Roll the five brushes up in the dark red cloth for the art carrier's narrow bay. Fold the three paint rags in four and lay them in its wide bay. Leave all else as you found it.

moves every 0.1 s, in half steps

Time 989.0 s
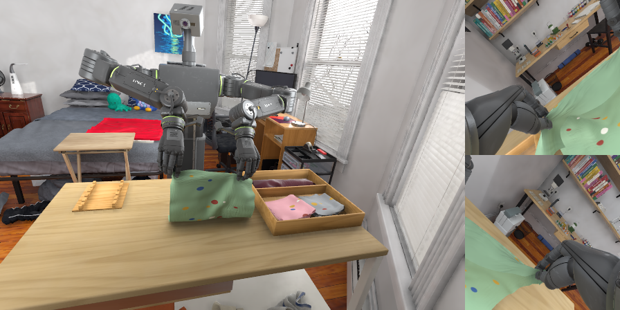C522 R467572389493600494526496403000t513538603i519546607m502542604r489539602l477540592e395513443 L513578403494600495472504596000t513469605i518457606m502458606r489462602l477460592e555531490

R501440463500500498500 L508434454
R503440461502500498500 L507434452500502500500
R503444461 L508438454500502500500
R502448465 L506444458
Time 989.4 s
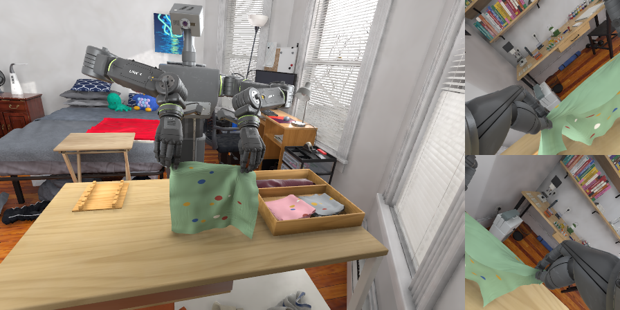C522 R468563382494600495526497403000t513538603i519546607m502542604r489539602l477540592e397511443 L515568395494600495473503596000t513469605i518457606m502458606r489462602l477460592e551527486

R501458473 L504456467498502500500
R501468482500500500500 L504468477
L502480489
hold
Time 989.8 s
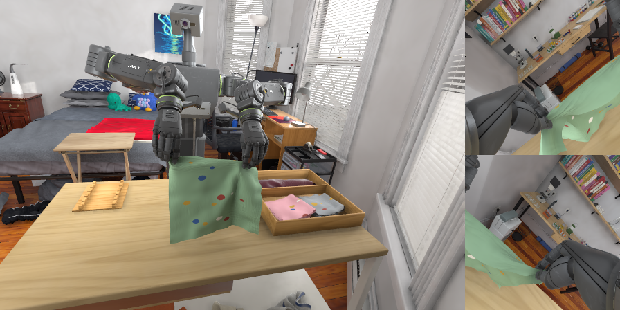C522 R468558379494600495526497403000t513538603i519546607m502542604r489539602l477540592e399509443 L515563391494600495474504596000t513469605i518457606m502458606r489462602l477460592e548524484

R498496500
L500498502
hold
hold
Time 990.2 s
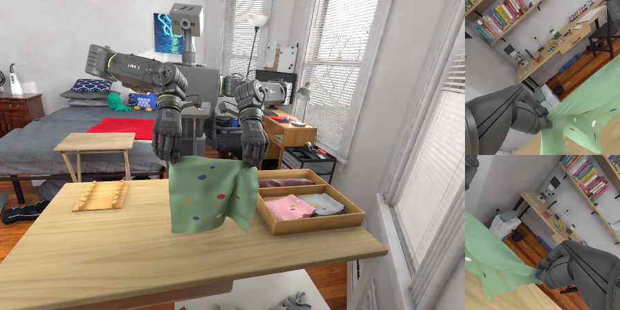C522 R468558379494600495526497403000t513538603i519546607m502542604r489539602l477540592e400509443 L515563391494600494474504596000t513469605i518457606m502459606r489462602l477460592e548524484

hold
hold
hold
hold
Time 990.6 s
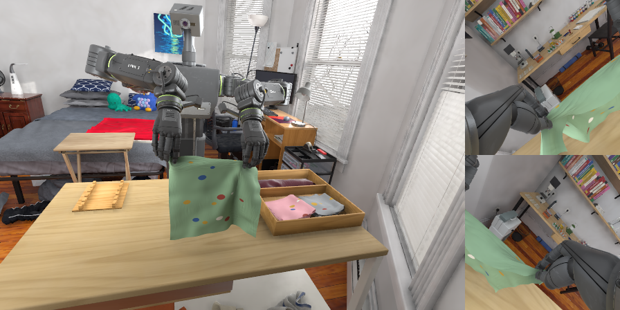C522 R468558379494600495526497403000t513538603i519546607m502542604r489539602l477540592e400509443 L515563391494600494474504596000t513469605i518457606m502459606r489462602l477460592e548524484

hold
hold
hold
hold
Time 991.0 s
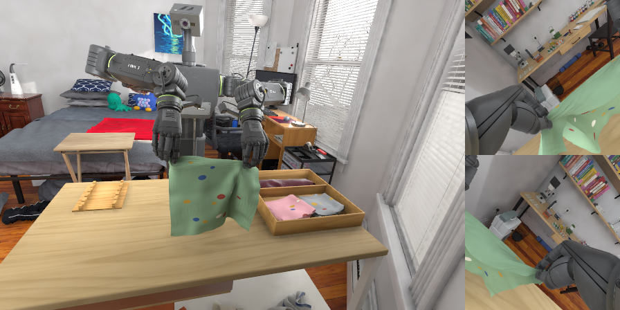C522 R468558379494600495526497403000t513538603i519546607m502542604r489539602l477540592e400509443 L515563391494600494474504596000t513469605i518457606m502459606r489462602l477460592e548524484

hold
hold
hold
hold
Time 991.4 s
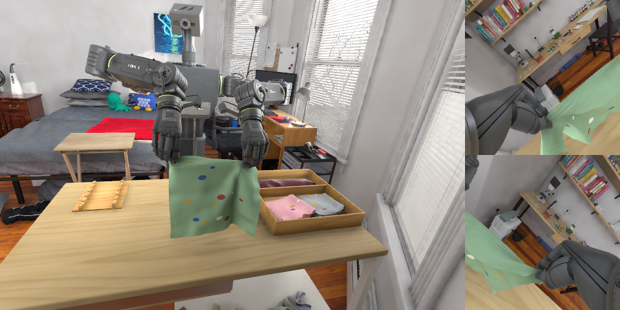C522 R468558379494600495526497403000t513538603i519546607m502542604r489539602l477540592e400509443 L515563391494600494474504596000t513469605i518457606m502459606r489462602l477460592e548524484

hold
hold
hold
hold
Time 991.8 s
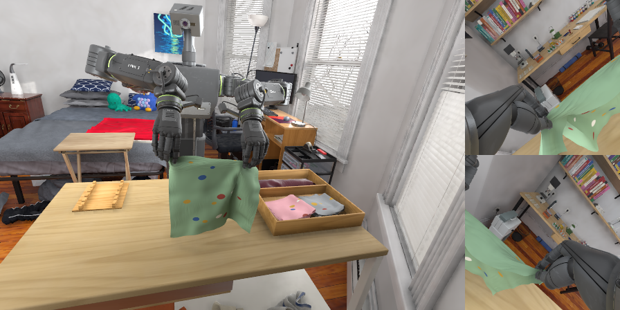C522 R468558379494600495526497403000t513538603i519546607m502542604r489539602l477540592e400509443 L515563391494600494474504596000t513469605i518457606m502459606r489462602l477460592e548524484

hold
hold
hold
hold
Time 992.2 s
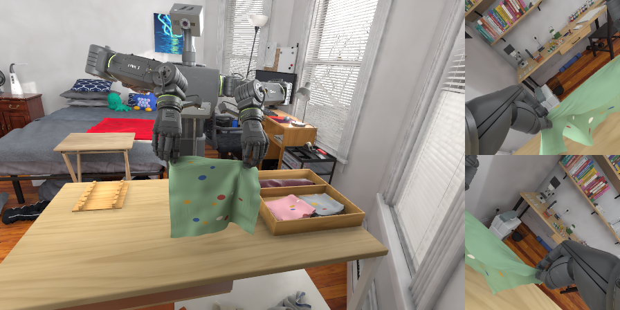C522 R468558379494600495526497403000t513538603i519546607m502542604r489539602l477540592e400509443 L515563391494600494474504596000t513469605i518457606m502459606r489462602l477460592e548524484

hold
hold
hold
hold
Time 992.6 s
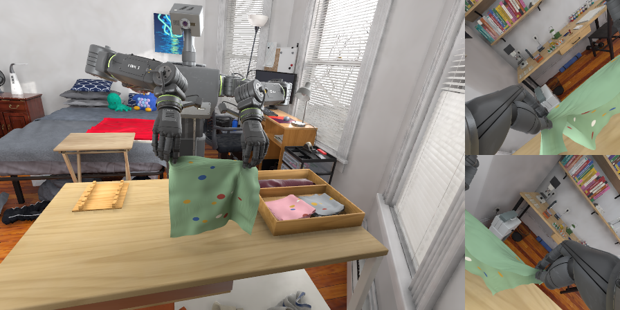C522 R468558379494600495526497403000t513538603i519546607m502542604r489539602l477540592e400509443 L515563391494600494474504596000t513469605i518457606m502459606r489462602l477460592e548524484

hold
hold
hold
hold
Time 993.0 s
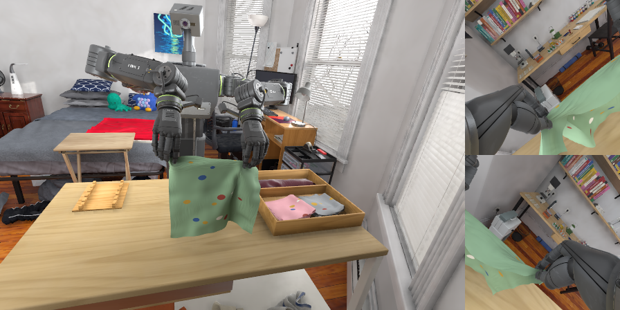C522 R468558379494600495526497403000t513538603i519546607m502542604r489539602l477540592e400509443 L515563391494600494474504596000t513469605i518457606m502459606r489462602l477460592e548524484

hold
hold
hold
hold
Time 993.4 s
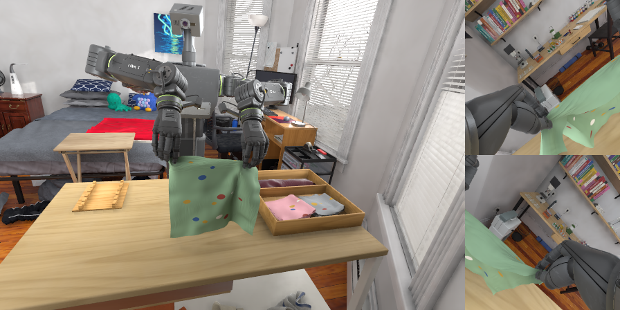C522 R468558379494600495526497403000t513538603i519546607m502542604r489539602l477540592e400509443 L515563391494600494474504596000t513469605i518457606m502459606r489462602l477460592e548524484

hold
hold
hold
hold
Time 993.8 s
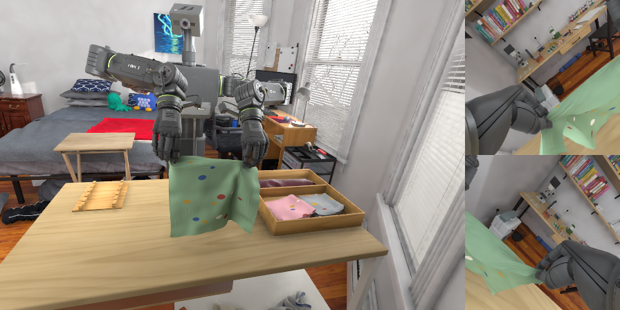C522 R468558379494600495526497403000t513538603i519546607m502542604r489539602l477540592e400509443 L515563391494600494474504596000t513469605i518457606m502459606r489462602l477460592e548524484

hold
hold
hold
R501506494 L501504494
R505514485 L503512485
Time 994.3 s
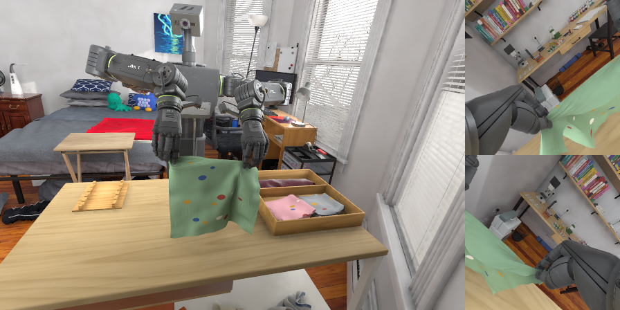C522 R468558378494600495526497403000t513538603i519546607m502542604r489539602l477540592e400510443 L515563390494600494474504596000t513469605i518457606m502459606r489462602l477460592e548524484

R508526476e530520496 L506524477e474508482
R508536476e532522496 L507532474
R502542489502500500500 L504538489502500500500
R495542507 L495540507
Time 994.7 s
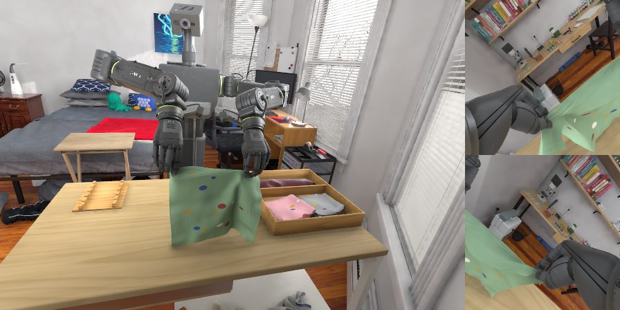C522 R470564375494600496526498403000t513538603i519546607m502542604r489539602l477540592e404512443 L516569387494600495474503597000t513469605i518457606m502458606r489462602l477460592e544526482

R489544527504500501500 L491544526504500501500
R485546537504500501500 L487548537504500501500
R484552544508500501500 L486550543507500503500
R484554548508500501500 L484552548509500502500
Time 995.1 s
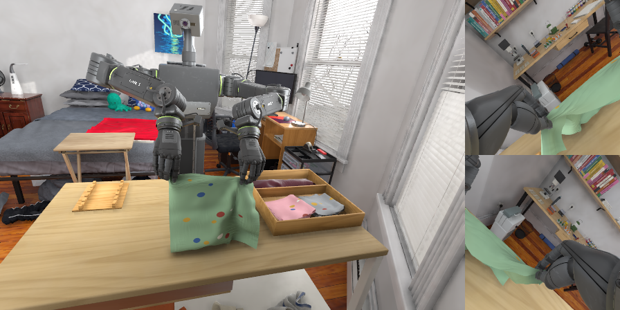C522 R468572380493600499526500403000t513538603i519546607m502542604r489539602l477540592e400515442 L514577392493600498474500597000t513469605i518457606m502459606r489462602l477460592e547529483

R483558550511500502500 L485556550510500500500
R484558554511500502500e481518497 L483556552510500500500
R482558556511500502500e480514500 L484556554512500500500
R482558558512500500500 L484554556512500500500e512514512
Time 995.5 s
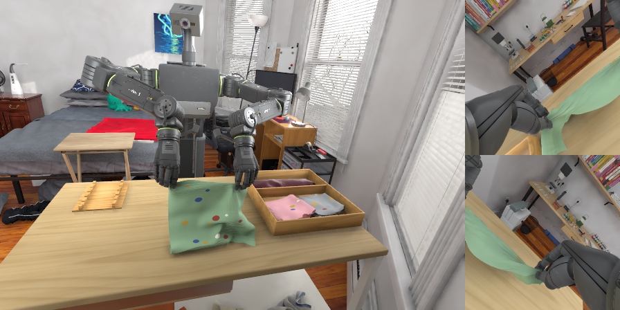C522 R465582389492600504526506404000t513538603i519546607m502542604r489539602l477540592e396518442 L512586401493600504474495596000t513469605i518457606m502459606r489462602l477460592e550533486

R480556559512500500500 L484552556513500502500
R482554558512500500500 L484550556511500502500
R480554559510500500500 L484548554511500502500
R483552560510500500500 L484544554510500500500
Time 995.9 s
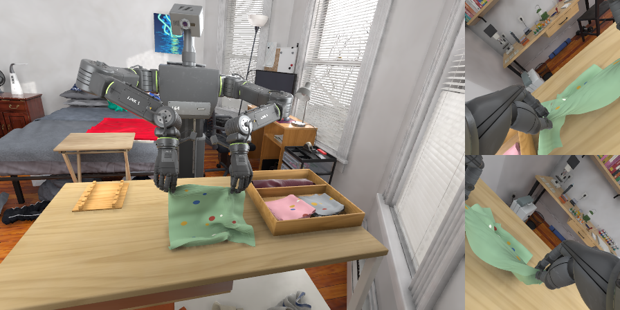C522 R462591398493599510526512404000t513539603i519546607m501542604r489539602l477540592e392521442 L509595409492599510474489596000t513469605i518457606m502459606r489462602l477460592e552536488

R483552560511500502500 L484542554510500500500
R483550560511500502500 L484540554512500500500
R482546558512500500500e490518500 L486536554512502500500
R482544558512502500500e488516500 L485534552512502500500
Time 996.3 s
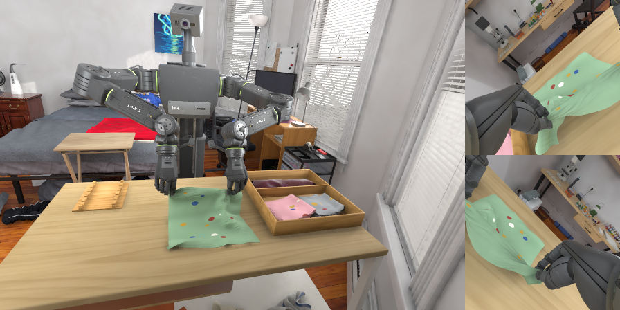C522 R459600408492598516526518405000t512539603i519546607m501542604r489539602l477540592e388524442 L507601418493598516474483595000t513469606i518457606m502459606r489462602l477460592e553539490

R484542556514502499500e486516501 L487532549512502500500
R484540558514502499500e486520501 L487530549514500499500
R484540556514500499500e488518500 L487530549514500499500
R484536556512500500500 L486528547514500499500
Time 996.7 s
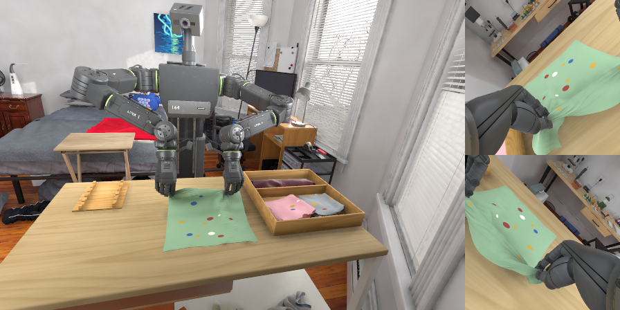C522 R457606417493597524525525406000t512539603i519546607m501542604r489539602l477540592e386527443 L504607426493597523474476594000t513469606i518457606m502459606r489462602l477460592e554540491

R484538556514504501500 L486528547514502501500
R484538558514508501500 L487530549515500503500
R485536552513512504500 L490528545513500504500
R488528543511512502500 L490524536511500504500
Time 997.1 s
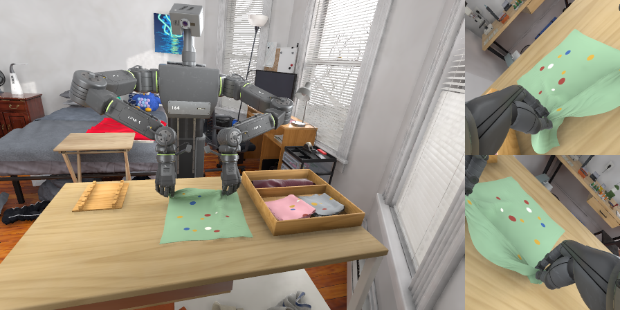C522 R455612426493595531520532408000t513539603i519546607m501542604r489539602l477540592e384530443 L502612434492595530475468592000t513469606i518457606m502459606r489462602l477460592e555543492

R493518528 L494514523
hold
R497502507
hold
hold
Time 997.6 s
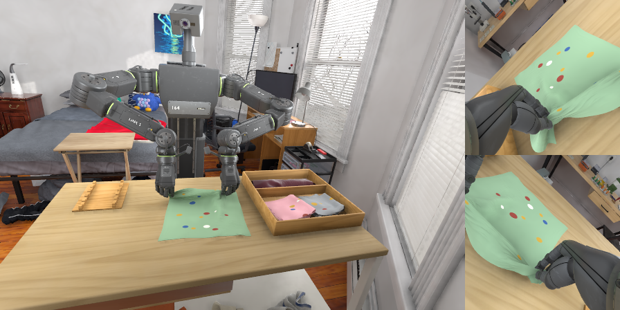C522 R454614429494594534518534408000t513539603i519546607m501542604r489539602l477540592e384531443 L502613436491594533475466591000t513469606i518457606m502459606r489462602l477460592e555544493

hold
R498502509498500500500 L499502504498502498500
R497506515494500499500 L498506509493502497500
R494510523489500498500 L496512513489504496500
R493514530485500497500 L497516515485506497500e508504509
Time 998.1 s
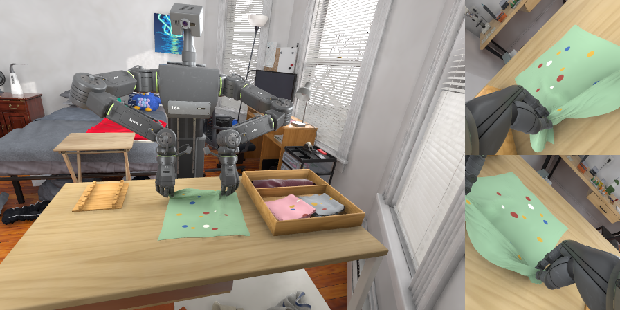C522 R454615430494595531518532407000t513539603i519546607m501542604r489539602l477540592e384532443 L501614436493595530476469592000t513469606i518457606m502459606r489462602l477460592e555545493

R494516532481500497500 L497516515481506495500
R495516529477500496500 L497516515477506496500
R494514523471500495500e502518502 L496516513470504493500
R496514521464500494500e502522502 L498516513466504492500
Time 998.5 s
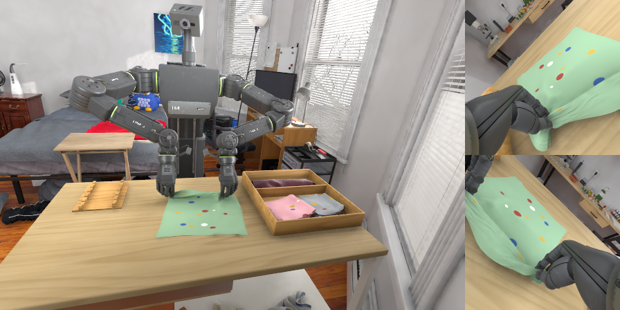C522 R453618434496598519519520404000t513539603i519546607m501542604r489539602l477540592e383535444 L501617438496598518478481596000t513469606i518457606m502459606r489462602l477460592e557546495

R496514521462500493500e507530503 L498516513462504491500
R497512519462500493500e507532503 L498514513462504493500
R497510515468500492500e507528503 L498510511466504494500
R498506511475500495500e507524503 L498508509475502497500
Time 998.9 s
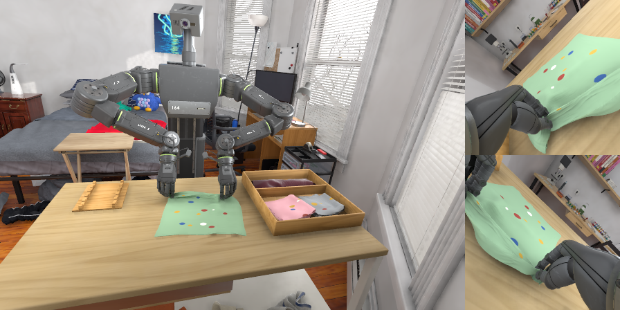C522 R452620436500600498519498402000t513539603i519546607m501542604r489539602l477540592e384539444 L501619439501600498480502598000t513469605i518457606m502459606r489462602l477460592e558550499

R498504509485500497500 L497504505486502499500
L498502502
hold
hold
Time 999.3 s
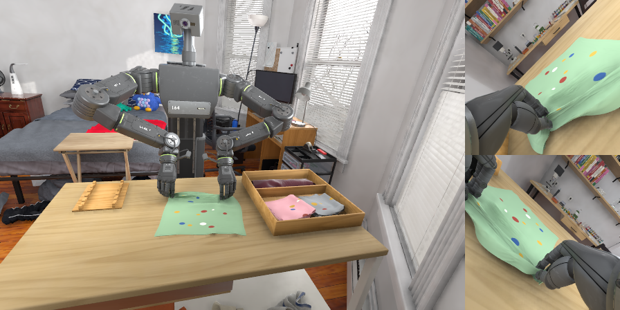C522 R452621437501600492519492402000t512539603i519546607m501542604r489539602l477540592e384541444 L501620439502600491481509598000t513469605i518457606m502459606r489462602l477460592e559552500

hold
hold
Rt506532479i496474487m503492496r500501500l499501500 Lt505459474i496525486m502512492r500499500l499499500
Rt503515491i498489495m502502499r499509502l496509502 L499498504t502476488i498510495m501500497r499489502l497493502
R499500504t500486502i499512500m500516502r498522502l497524503 Lt500507499i500486500m500484500r498475502l496478502
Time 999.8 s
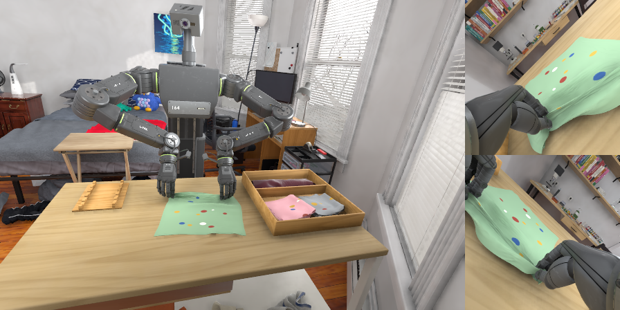C522 R452621437501600492519492402000t514539602i519548607m504544604r489544603l475545593e384541444 L501620439502600491481509598000t513468605i517455606m503456606r488456604l475456593e559552500

Rt499468502i500525500m499526501r499528501l500529500 L499498506t499525500i500472500m500471500r500467500l500471500
R499500506t499463502i498521498m500525501r500524499l503519499 L499500506t500531499i500474499m501472499r501480499l502476498
Rt500475500i499518498m500518499r502513498l502509498 L499500508t499523500i500482499m501483499r502492498l502487498
R499498506t500491499i499507498m500508499r502507498l502505499 Lt500509499r501495498l502493498
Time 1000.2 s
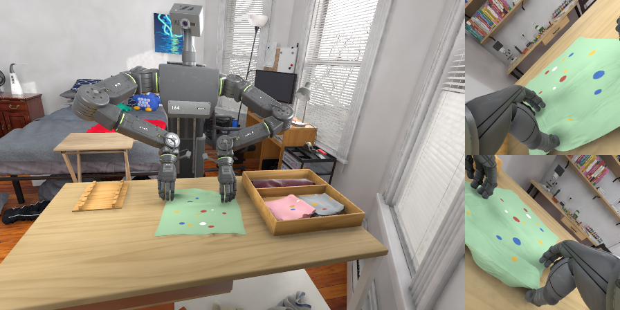C522 R452621437501600492519492402054t513505604i517572605m503572605r489570603l477568594e384542444 L501620440502600491481509598054t513495605i518428605m504427605r489431603l476428592e559552501

Rt500499500i500503500m500503500 L499498508t500501500i500498500m500499500
R499498506t500501500l500504499 Lt500499500
R499500504t500501500r500501500l499504499 L499500508r500499500
R499502504l499504499
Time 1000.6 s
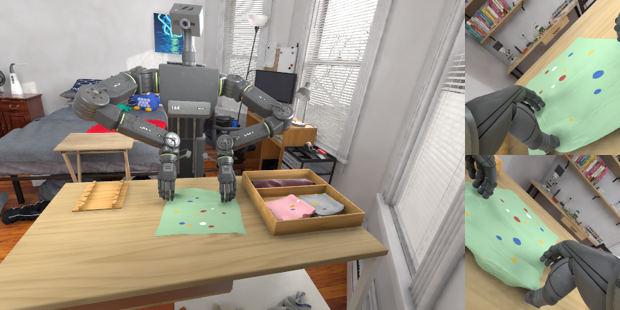C522 R452621438501600492519492402055t513505604i518573605m503573605r490573602l477573592e384542444 L501620441501600491481509598054t513494605i518427605m504427605r489427602l477425591e559552501

R499504504 L499502506
R497504505 L501500506
R497502507 L501500506
L501500508
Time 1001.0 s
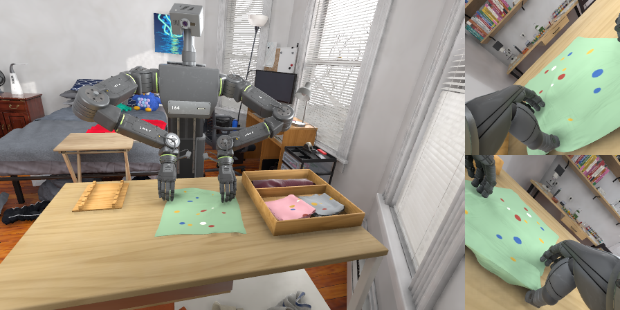C522 R452621439501600492519492402055t513506604i518573605m503573605r490573602l477575592e384542445 L501621442501600491481509598054t513494605i518427605m504427605r489427602l477425591e559552502

R499502506 L499502508
R499502504
R499502504 L499502506
R499500504 L499502506
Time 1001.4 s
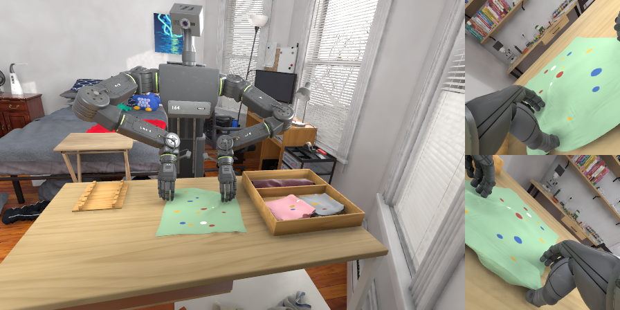C522 R452621439501600492519492402053t513507604i518573605m503573605r490573602l477575592e384543445 L501621443502600491481509598053t513494605i518427605m504427605r489427602l477425591e560553502

R499502504 L499504506
R499502506 L499502506
L499502506
Lt500502500
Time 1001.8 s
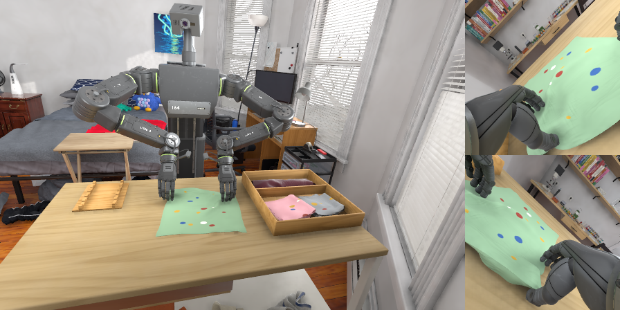C522 R452621439501600492519492402053t513508604i518573605m503573605r490573602l477575592e384543445 L501621443502600492481509598052t513492604i518427605m504427605r489427602l477425591e560553502

Rt500497501 Lt500503500
hold
Rt500496501
R498502502 Lt499504500
Rt500495500
Rt500494499m500499500r500499500 Lt499503500i500501500m500501500r500501500l500501500
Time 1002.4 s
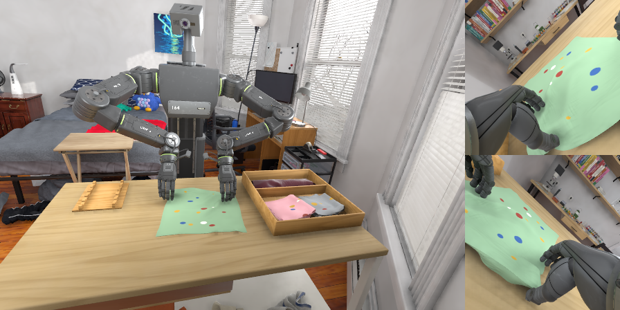C522 R452621440501600492519492402053t513508605i518573605m503573605r490573602l477575592e384543445 L501621443502600492481508598053t513493605i518427605m504427605r489427602l477425591e560553502

R498496502t500497499i500499500r500496500l500496500 L498494502t500501500
R498484502t500508500i500494500m500497500r500495500l500494500 L498484502t500499500r500503500l500503500
R500470498500500500500t501522497i500487499m500493499r500495500l500495500 L500472500500500500500t500493500i500503500m500502500r500505500l500505500
R502458491t500500499i500501500m500501500r500499500 L503462495502500500500t499500500i500501500m500501500r500501500l500503500
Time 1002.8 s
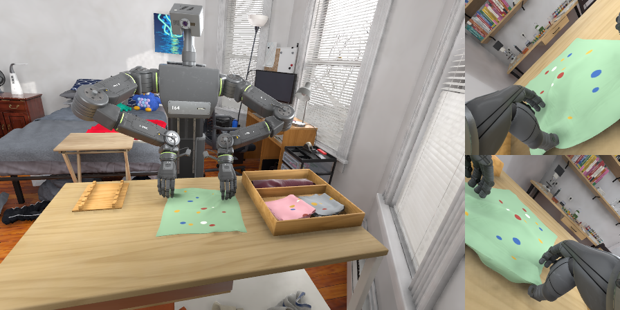C522 R452619439501600492519492402035t513519604i517564605m503568605r490568602l477569592e383542445 L501619443501600492481508598048t513490605i518429605m504429605r489431602l477430592e560552502

R504458479502502500500t500493500i500505500m500502500r500504500l500505500 L511462484504502499500t500501500r500498500l500499500
R510464466504502499500r500504500l500505500 L520466474i500499500
R514474444504504499500e505470495 L531476460504504501500
R519482427504504501500e511474494 L539484448504504501500t500501500l500499500
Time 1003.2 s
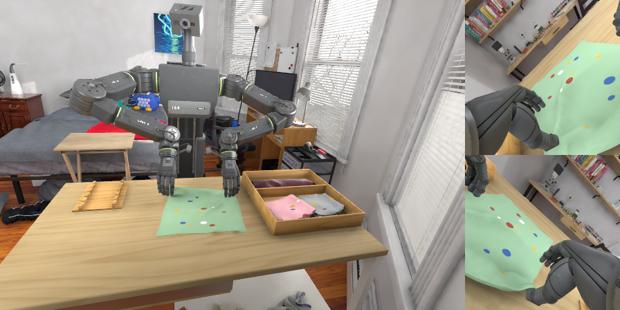C522 R453613433501600494517494402051t513508605i518572605m503571605r490572602l477574592e382537444 L504614439501600494482506598051t513492605i518429605m504429605r489428602l477428592e562548502

R520494423504504501500e515478493 L541494446504504501500l500499500
R518504434504502501500 L536502451504502501500l500499500
R513516451504502499500 L526514465504502501500l500499500
R507526470 L516524477
